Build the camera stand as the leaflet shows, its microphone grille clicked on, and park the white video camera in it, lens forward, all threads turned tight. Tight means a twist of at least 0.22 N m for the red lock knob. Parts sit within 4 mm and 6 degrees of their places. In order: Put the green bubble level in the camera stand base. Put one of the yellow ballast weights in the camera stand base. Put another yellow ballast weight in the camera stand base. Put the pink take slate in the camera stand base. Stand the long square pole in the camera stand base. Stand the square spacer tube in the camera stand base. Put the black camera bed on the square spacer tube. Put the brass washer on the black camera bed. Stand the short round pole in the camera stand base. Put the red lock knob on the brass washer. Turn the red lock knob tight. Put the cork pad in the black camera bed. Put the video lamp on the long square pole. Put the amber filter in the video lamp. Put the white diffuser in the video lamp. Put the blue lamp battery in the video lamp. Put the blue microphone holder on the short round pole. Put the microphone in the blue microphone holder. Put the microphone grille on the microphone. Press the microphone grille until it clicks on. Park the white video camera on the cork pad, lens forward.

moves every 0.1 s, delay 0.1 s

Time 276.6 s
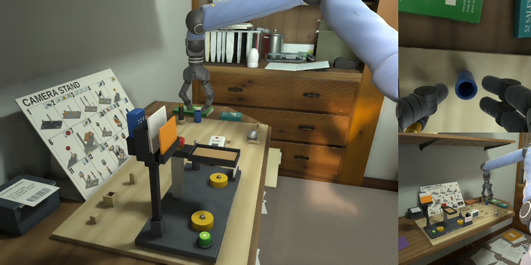C523 R495592549503600499596497474041t500467676i515531678m485531678e599476527

R501510498
R501507499
R501504500
R501502500
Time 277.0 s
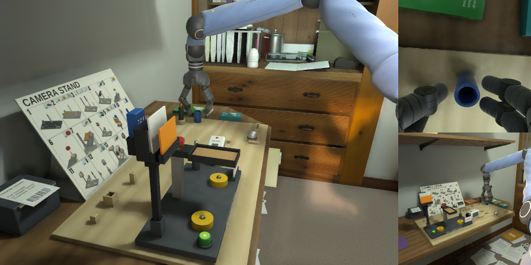C523 R495597549503600499596497474041t500467676i515531678m485531678e598479529

R501501499
hold
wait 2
R502498500t500505500i500495500m500495500
hold
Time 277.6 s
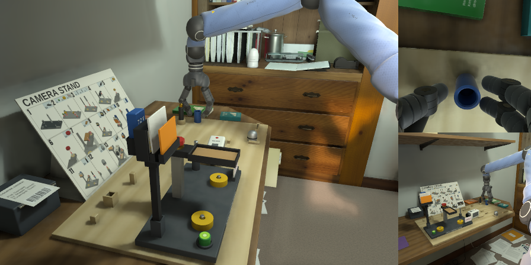C523 R495597549503600499596497474041t500467676i515531678m485531678e598480529

R501498500m500495500
Rt500504500i500495500m500495500
Rt500504500m500495500
Rt500504500i500496500m500495500
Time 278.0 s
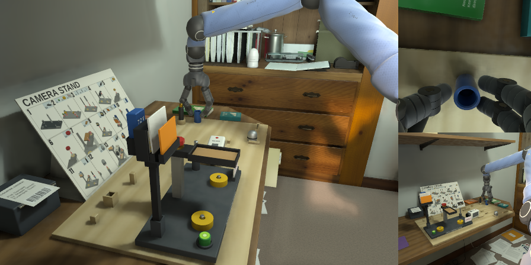C523 R495597549503600499596497474031t500473676i515526678m485526678e598479529

Rt500504500i500495500m500495500
Rt500501500m500495500
Ri500499500m500499500
R501498500t500509497i500494498m500494498
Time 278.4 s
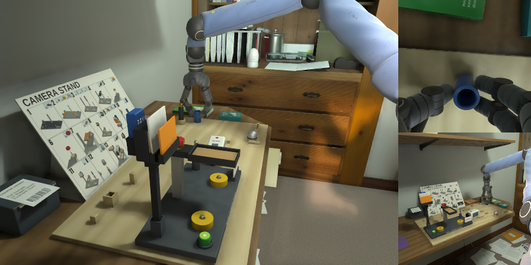C523 R495597549503600499596497474023t500476677i515522678m485521678e598479529

R501496500t500519493i500488495m500488495
R501493500t500525489i500483493m500482492
R501489499t500522490
R502486498t500522490i500482493m500482493
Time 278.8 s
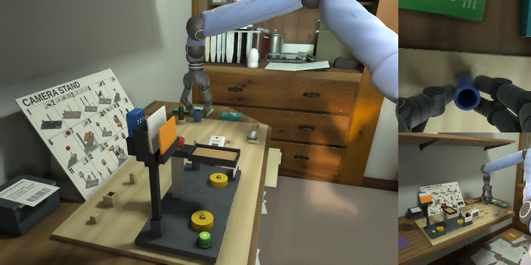C523 R495596549503600499596497474019t500478676i515521677m485520678e599479529

R503483496t500522491
R504480492
R505474481i500483494
R505470470500499500500
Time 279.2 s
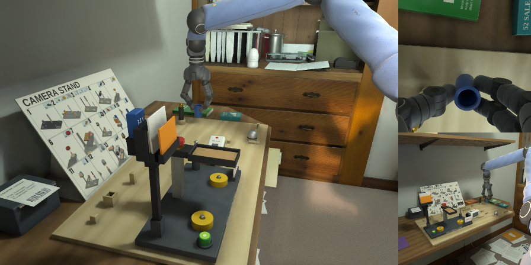C523 R496590547503600499596497474018t500479675i515520677m485520677e600475527

R505471461
R503474456e501484487
R501478454e498480482
R500480452e497484485
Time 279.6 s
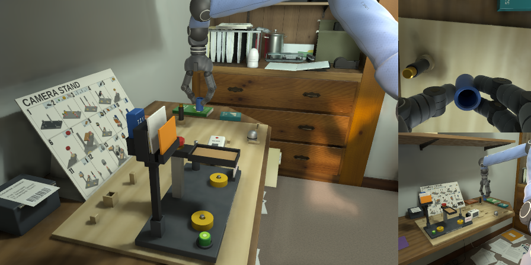C523 R497578531502600500597498475018t500479676i515520677m485520677e604467523

R500482451499501500500
R500484452
R500486451
R499488450
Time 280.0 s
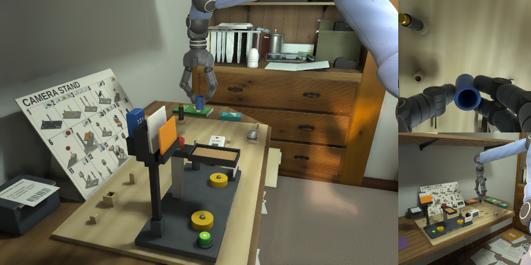C523 R497570510502600500596498474018t500479676i515520677m485520677e604461517

R499489450499501500500
R499489449
R499490450
R499492450
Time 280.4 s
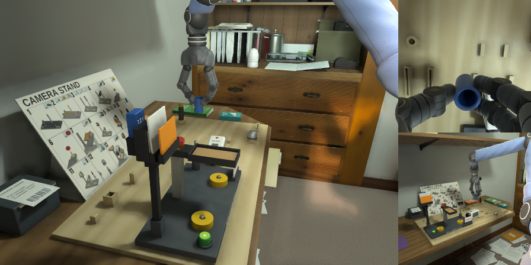C523 R496566489502600500596498473018t500479676i515520677m485520677e601459514

R498494449
R498495449
R498497449
R499499450
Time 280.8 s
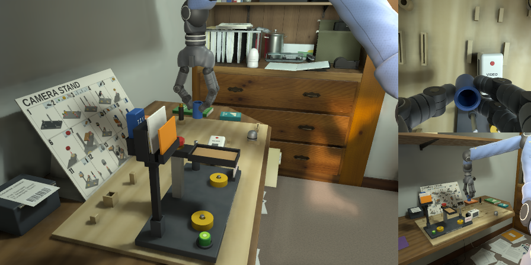C523 R495564466502600501596498473018t500479676i515520677m485520677e594458509

R499503451
R500507453
R500509465499499500500
R501508478
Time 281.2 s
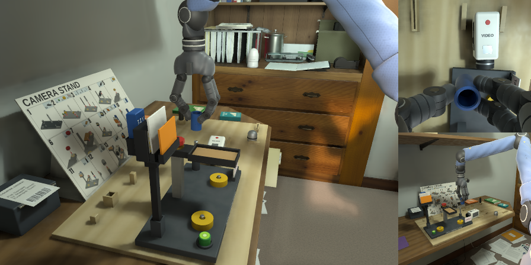C523 R494565445502600501596498473018t500479676i515520677m485520677e584457504

R501504490
hold
hold
hold
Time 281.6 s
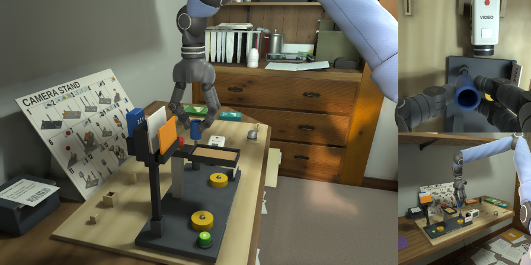C523 R494568439503600500596498474018t500479676i515520677m485520677e581458502

R501500499500500499500
R500502500499500498500
R500503500
R501503500499500499500
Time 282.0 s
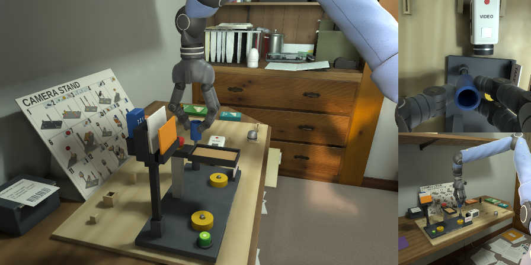C523 R494569439504600499596496474018t500479676i515520677m485520677e580459502

R501502500
R501501500
R502502499
R502503499
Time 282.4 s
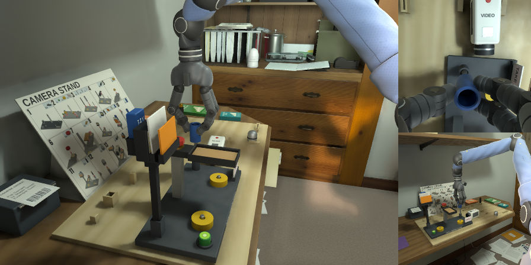C523 R494570439505600498596495474018t500479676i515520677m485520677e579460503

R501504500
R501504500
R501505500
R501505500
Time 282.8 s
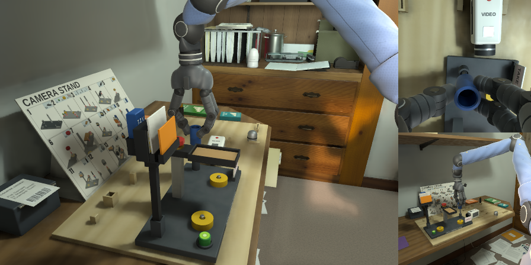C523 R494573439505600498596495474018t500479676i515520677m485520677e578461503

R501505500
R502504499500500500500
R502503499
hold
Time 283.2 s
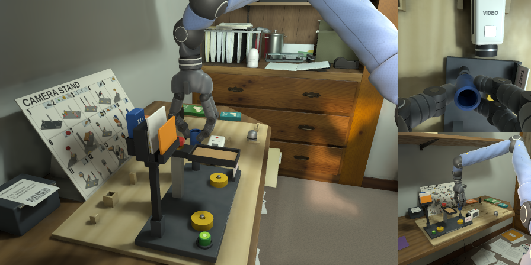C523 R494576439505600498596495474018t500479676i515520677m485520677e577463504

hold
R501498500
hold
hold
hold
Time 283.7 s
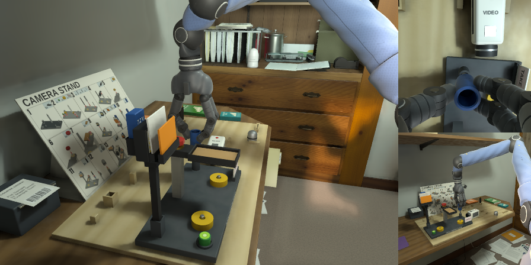C523 R494576439505600498596495474018t500479675i515520677m485520677e577463504

Rt500511496i500491497m500490497
Rt500501500i500499500m500499500
Rt500499500i500501500m500501500
Rt500498500i500503500m500503500
R501498500t500497500i500504500m500504500
R501496500t500494500i500506500m500507500
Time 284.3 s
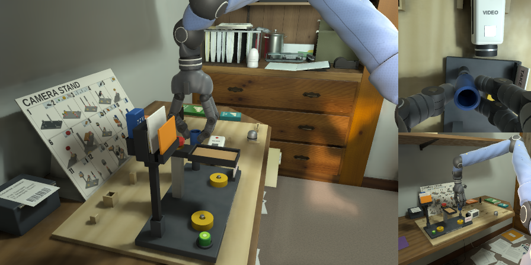C523 R494576439505600498596495474023t500476676i515522678m485522678e577463504

R502492499t500493500i500506500m500507500
R502487499t500496500m500505500
R501483500m500502500
R501481501
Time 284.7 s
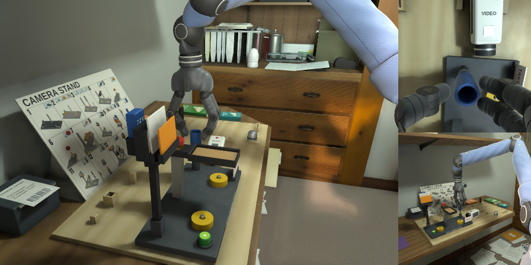C523 R494573439505600498596495474036t500470676i515528678m485529678e578461503

R501483504
R500486510t500499500
R498486523e510494501
R496486537
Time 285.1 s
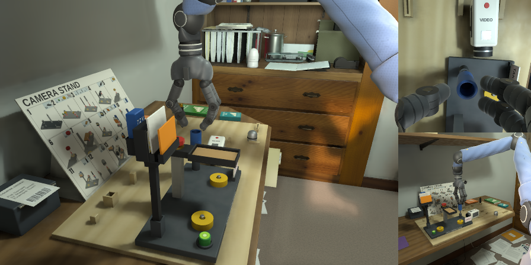C523 R493566441505600498596495474037t500470676i515529678m485529678e581458503

R494488546
R493492551
R493496552
R493498552
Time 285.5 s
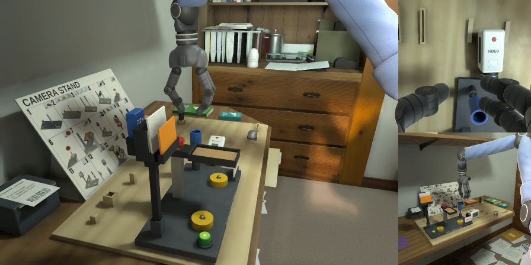C523 R490562460505600497596494474038t500469676i515529678m485529678e588457505

R493500552
R493501552502500501500
R493502552
R494503552
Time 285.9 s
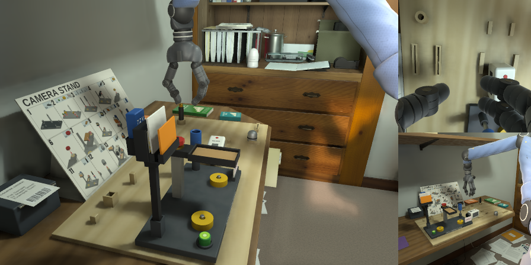C523 R487562483505600497596494474038t500469676i515529678m485529678e591457508

R493505552
R493506551
R493507552
R493508552
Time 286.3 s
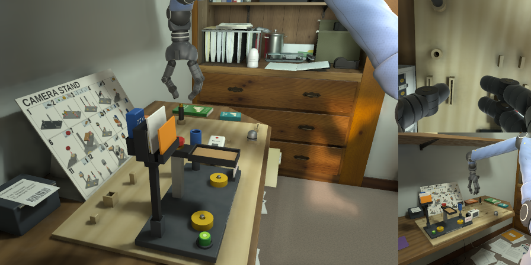C523 R483565506505600498596494474038t500469676i515529678m485529678e590459509

R494510550501500501500
R494512549
R494515548
R494518543502500501500
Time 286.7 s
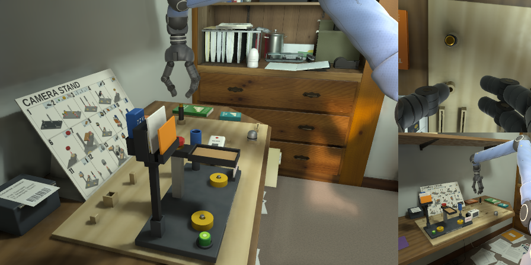C523 R480570528505600497596495474038t500469676i515529678m485529678e586463511

R496518530
R499516517
R500514507
R501515502
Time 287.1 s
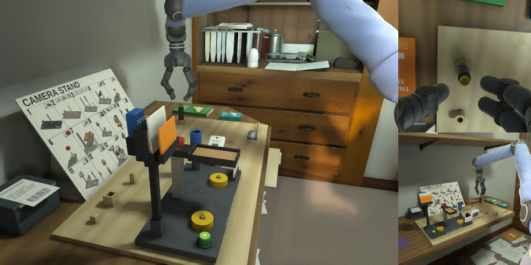C523 R477578542504600498596495474038t500469676i515529678m485529678e581468513

R501515499
R501515499
R501515499
R502514499
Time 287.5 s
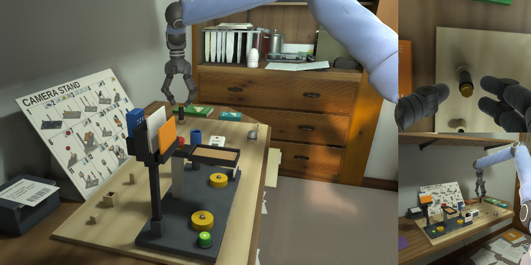C523 R477585543504600499596496474038t500469676i515529678m485529678e581472516

R502510499
R501507500
R501504500
R502503499
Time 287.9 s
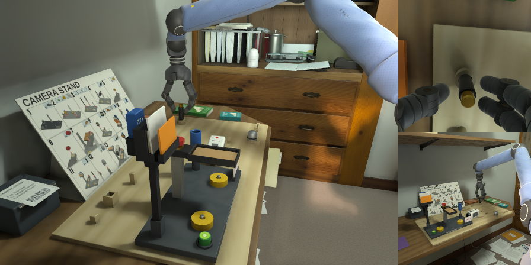C523 R477590543504600499596496474038t500469676i515529678m485529678e581475518

R502501499
hold
hold
R501498500500500501500t500504500i500496500m500495500
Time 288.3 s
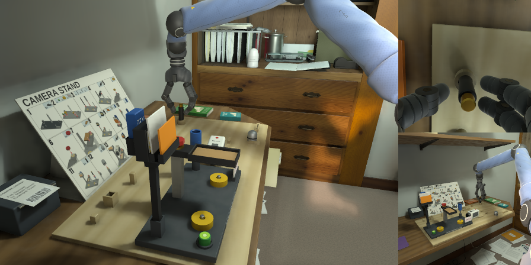C523 R477592543504600499596496474038t500469676i515529678m485529678e581476518

hold
Rt500504500i500496500m500495500
R501498500t500504500i500496500m500495500
Rt500504500i500496500m500495500
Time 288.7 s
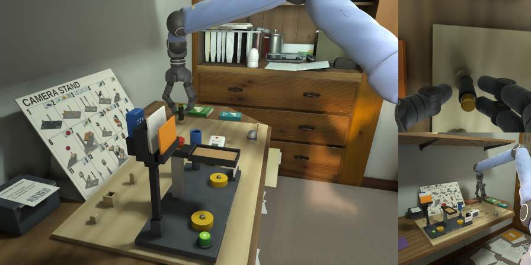C523 R477592543503600499596497474029t500473676i515525678m485524678e581476519

Rt500504500i500496500m500495500
Rt500504500i500496500m500495500
Rt500504500i500496500m500495500
Rt500504500i500496500m500495500
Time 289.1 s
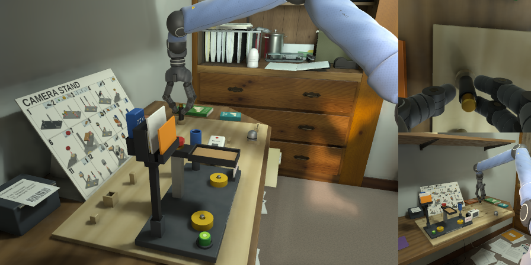C523 R477592543503600499596497474019t500478676i515521678m485519678e581476519

Rt500504501i500496501m500495500
Rt500504501i500496501m500495500
Rt500499500i500495500m500500499
Rt500505498i500496498m500496498
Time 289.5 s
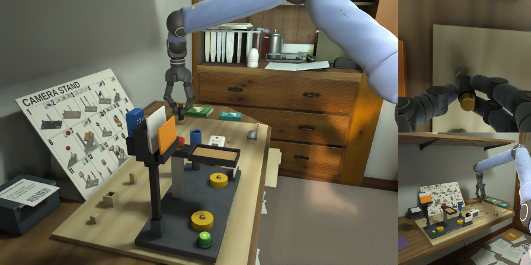C523 R477591543503600499596497474012t500481677i515517679m485515679e581476519

R501498499t500514494i500491496m500489496
R501496499t500519492i500489495m500486495
R501493500i500488495
R502488500i500487495
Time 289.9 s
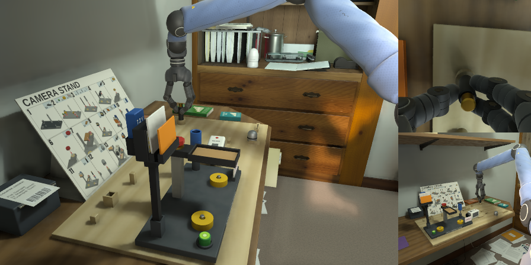C523 R477591543503600499596497474008t500483676i515516678m485513678e581475519

R502485499
R501483499
R501483499t500518492i500485494m500486494
R503481493t500521490i500484493m500484493
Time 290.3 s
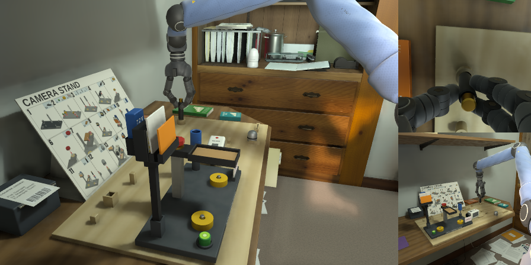C523 R477585543503600499596497474008t500483676i515516678m485513678e582473517

R506478485500501500500t500523489i500482492m500483492
R509472473500502500500
R511469463m500483493
R512471457
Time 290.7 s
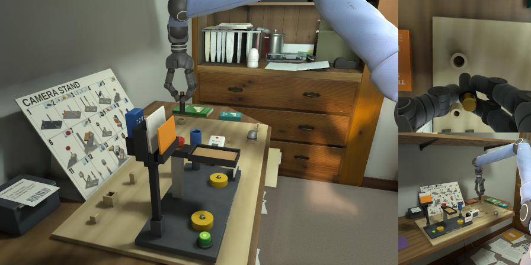C523 R480576534503600499596497472007t500484676i515516678m485512677e585467514

R512475454
R511478453
R510480453
R510481452
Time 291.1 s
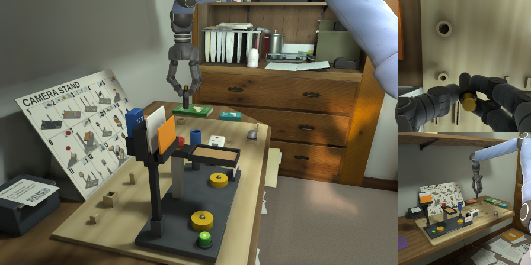C523 R484565514503600500596497472007t500484676i515516678m485512677e592460511

R510482451
R509483451
R509484450
R508486449499499499500
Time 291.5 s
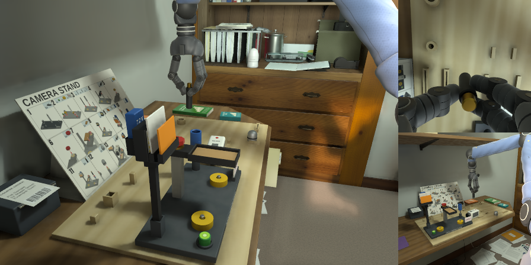C523 R488558493503600500596497472007t500484676i515516678m485512677e596456508

R508487449
R507489448
R506490449499499500500
R506491448
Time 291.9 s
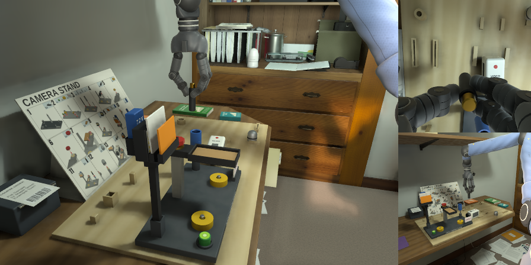C523 R491554471503600500596497473007t500484676i515516678m485512677e595452504

R506494448
R505498448
R504502451
R504504461
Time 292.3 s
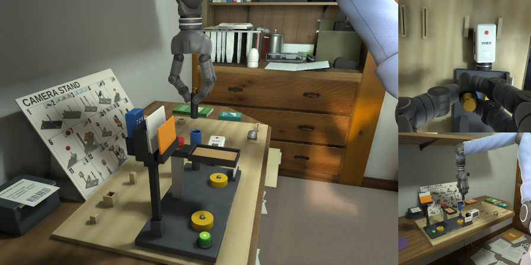C523 R493552449503600501596497474007t500484676i515516678m485512677e590450499

R503505473
R502504486
hold
hold
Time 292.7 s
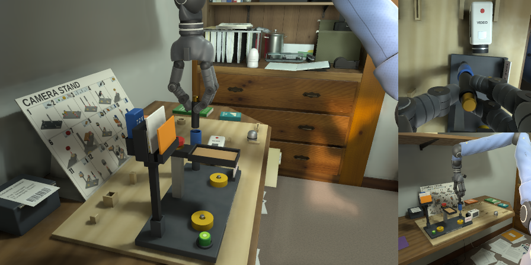C523 R494555439504600500596497474007t500484676i515516678m485512677e585451497

R502498499499500500500
hold
R501500499499500500500
R501501500499500499500
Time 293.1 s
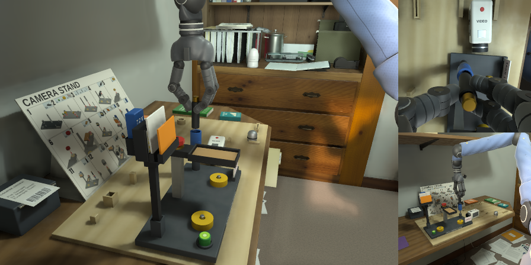C523 R494555439504600499596496474007t500484676i515516678m485512677e585451498

R502502500
R502502499499500500500
R502502499
R502501500
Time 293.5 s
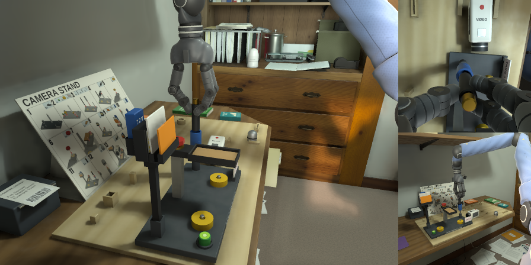C523 R494557439505600498596495474007t500484676i515516678m485512677e584453499

R502502500i500481491m500484493
R501503499
R501504499
R501504500
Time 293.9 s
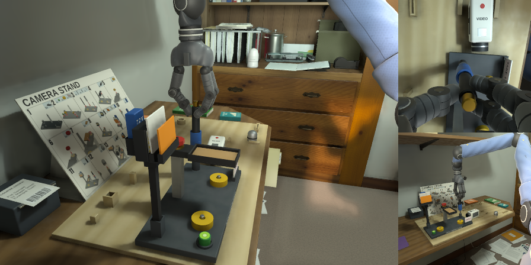C523 R494558439505600497596495474007t500484676i515515678m485512677e584454500

R502506500
R502508500
R502507499
R501505499
